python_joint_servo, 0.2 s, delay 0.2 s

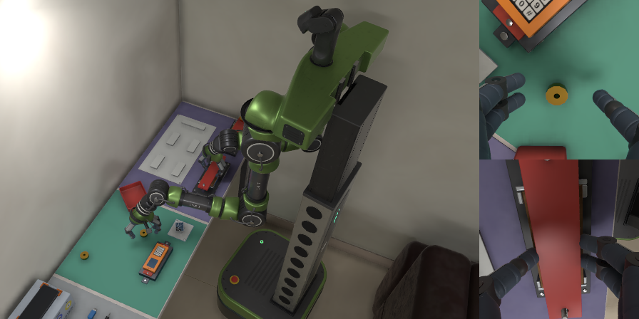R joints -45 -7 109 -22 -70 -144, 381 27 863, -2 -1 -100, -98 -18 2, 39, tips 0 -29 145, 12 27 146, -12 27 146. L joints 27 -7 109 -20 -67 -149, 419 433 862, 0 0 -100, 56 83 0, 72, tips 0 45 145, 12 -44 147, -12 -44 146. Torso joints 689. Base. Camera -318 1097 2445, 31 -57 -76, -84 -54 7
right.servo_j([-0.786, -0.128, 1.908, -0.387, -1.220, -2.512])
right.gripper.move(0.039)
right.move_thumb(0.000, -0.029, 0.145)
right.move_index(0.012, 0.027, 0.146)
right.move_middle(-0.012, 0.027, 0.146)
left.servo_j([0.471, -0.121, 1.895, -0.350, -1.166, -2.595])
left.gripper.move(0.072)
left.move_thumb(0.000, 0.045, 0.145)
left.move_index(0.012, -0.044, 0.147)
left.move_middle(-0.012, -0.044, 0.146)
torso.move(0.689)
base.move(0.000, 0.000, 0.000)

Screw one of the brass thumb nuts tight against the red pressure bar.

right.servo_j([-0.783, -0.128, 1.889, -0.388, -1.202, -2.508])
right.gripper.move(0.024)
right.move_thumb(0.000, -0.009, 0.139)
right.move_index(0.012, 0.010, 0.141)
right.move_middle(-0.012, 0.010, 0.141)
left.servo_j([0.470, -0.120, 1.894, -0.351, -1.166, -2.594])
left.gripper.move(0.073)
